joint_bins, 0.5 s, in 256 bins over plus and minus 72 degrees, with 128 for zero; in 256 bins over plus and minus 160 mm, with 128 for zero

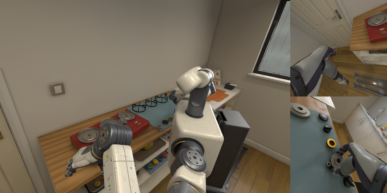R joints 74 125 -105 104 73 -92 151, 48 -675 23, 0 0 -100, -98 -21 0, 53, tips 15 13 125, 24 80 125, 6 80 125, -10 40 66, -21 39 59. L joints 104 82 -68 136 87 -91 53, 399 301 291, 0 0 -100, -100 0 0, 96, tips 15 12 123, 21 -106 124, 4 -106 125, -13 -107 122, -28 -104 102. Torso joints 692. Base. Camera 163 598 754, 18 -89 -42, -97 -22 6

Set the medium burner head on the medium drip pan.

128 128 128 128 128 128 128 91 128 136 125 128 122 127 128 122 127 128 128 125 129 128 125 128 128 128 128 128 128 128 255 128 128 128 128 128 128 128 128 128 128 128 128 128 128 128 128 128 128 128
